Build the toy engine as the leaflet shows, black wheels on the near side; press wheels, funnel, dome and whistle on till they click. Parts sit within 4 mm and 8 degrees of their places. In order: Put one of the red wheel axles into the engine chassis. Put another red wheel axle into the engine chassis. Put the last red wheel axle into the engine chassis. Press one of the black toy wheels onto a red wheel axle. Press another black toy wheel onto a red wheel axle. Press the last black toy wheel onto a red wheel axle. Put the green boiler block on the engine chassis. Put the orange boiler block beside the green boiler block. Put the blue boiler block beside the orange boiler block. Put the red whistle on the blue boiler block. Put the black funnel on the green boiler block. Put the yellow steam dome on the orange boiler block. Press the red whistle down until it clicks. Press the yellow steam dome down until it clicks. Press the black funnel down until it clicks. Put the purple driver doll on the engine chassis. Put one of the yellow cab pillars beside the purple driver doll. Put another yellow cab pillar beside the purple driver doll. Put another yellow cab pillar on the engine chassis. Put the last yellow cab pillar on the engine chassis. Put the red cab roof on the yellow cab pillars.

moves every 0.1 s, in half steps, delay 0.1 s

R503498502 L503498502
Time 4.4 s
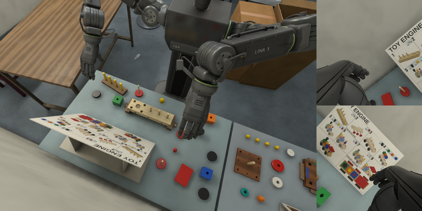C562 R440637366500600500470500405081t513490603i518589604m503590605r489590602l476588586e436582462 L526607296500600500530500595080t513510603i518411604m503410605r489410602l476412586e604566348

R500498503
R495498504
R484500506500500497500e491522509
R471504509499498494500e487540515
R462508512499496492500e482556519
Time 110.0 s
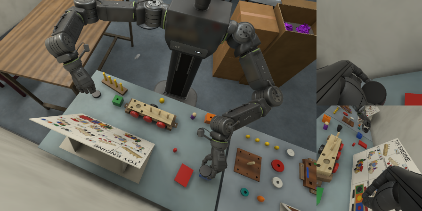C562 R437643343500600500561500421000t511535604i516543606m506537557r492535551l482533546e423612432 L558664268476590463490535593026t513488604i513437605m505462553r492464547l482465543e634643342

L488468558486534471500
L489472554488534472500
L491478550488532472500
L492482546488532472500
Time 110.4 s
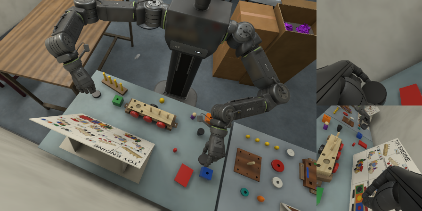C562 R437643343500600500561500421000t511535604i516543606m506537557r492535551l482533546e423612432 L556659276483590460513542590026t513488604i513437605m505462553r492464547l482465543e637640343

L495488535490526476500t501484498i501516497
Lt502486498i501514497
L500498507t501492500i500508499
L502500501500502500500
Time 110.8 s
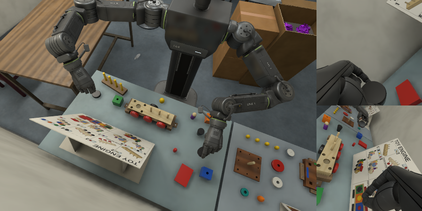C562 R437643343500600500561500421000t511535604i516543606m506537557r492535551l482533546e423612432 L555657283490590457533544584026t513489604i513436605m505462553r492464547l482465543e640637343

Lt500491499
hold
hold
R502494501 L500494503e500490497
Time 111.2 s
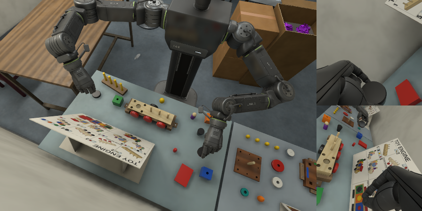C562 R437643343500600500561500421000t511535604i516543606m506537557r492535551l482533546e423612432 L555657283490590457534544583027t513489605i512436605m505462553r492464547l482465543e640637344

R502486501e501490496 L500486503e500480497
R502472501e501474496 L502472501e500468497
R503456502e501460496 L502456501e498460499
R503442502e501450496 L502442501e497450498
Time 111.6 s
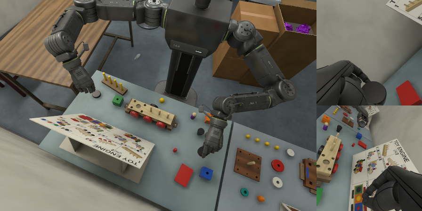C562 R437641343500600500561500421000t511535604i516543606m506537557r492535551l482533546e423610432 L555655283490590457534544583027t513489604i512436605m505462553r492464547l482465543e640634343

R503436502e501446496 L500436503e497446498
R502438501e501446496 L502440501e498446499
R502440501e501446496 L502442501e498446499
R502446501e501446496 L502446501e498446499
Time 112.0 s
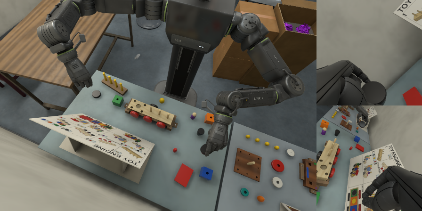C562 R437630343500600500561500421000t511535604i516543606m506537557r492535551l482533546e423601432 L555644283490590457534544583027t513489604i512436605m505462553r492464547l482465543e640625343

R502446501i500497499e501446496 L503444502e498446499
R500448503e500448497 L503448502e498448499
R502448504e500450497 L503448502e498450499
R502452504e500452497 L500454503e498454499
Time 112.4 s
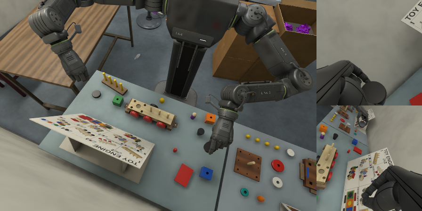C562 R437621343500600500561500421000t511535604i516543606m506537557r492535551l482533546e423591432 L555635283490590457534544583027t513489604i512436605m505462553r492464547l482465543e640615343

R503452502e501454496 L500452503e498454499
R502452501e501454496 L502454501e498456499
R502458501e501458496 L502458501e498458499
R502470501e500462497 L502470501e499464502
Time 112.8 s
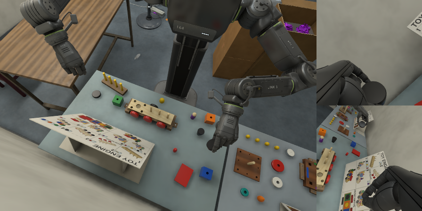C562 R437611343500600500561500421000t511535604i516543606m506537557r492535551l482533546e423581432 L555625283490590457534544583027t513489604i512436605m505462553r492464547l482465543e640605343

Re500476500
hold
hold
hold
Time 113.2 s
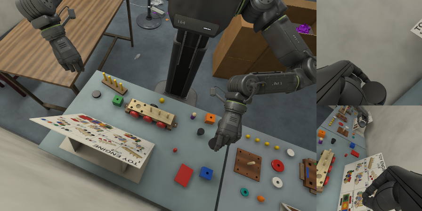C562 R437609343500600500561500421000t511535604i516543606m506537557r492535551l482533546e423578432 L555623283490590457534544583027t513489604i512436605m505462553r492464547l482465543e640602343

hold
hold
B500498498
B501489491
B503475481
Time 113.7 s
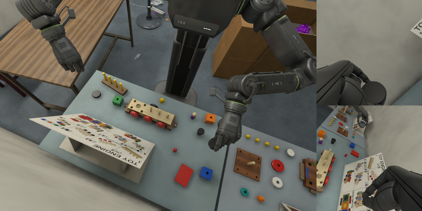C562 R437609343500600500561500421000t511535604i516543606m506537557r492535551l482533546e423578433 L554623283490590457534544583027t513489604i512436605m505462553r492464547l482465543e640602343

R492500504500500500500 L492496504 B504466474
Lt499491499r500500501l500500501 B503466474
B502476482
R510494503
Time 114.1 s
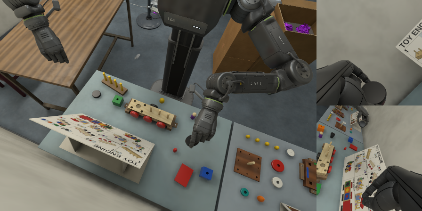C562 R418609353500600500556500417000t511535604i516543606m506537557r492535551l482533546e411578444 L531623286487590458540544581027t513489604i512436605m505462553r492464547l482465543e621602340

hold
hold
hold
hold
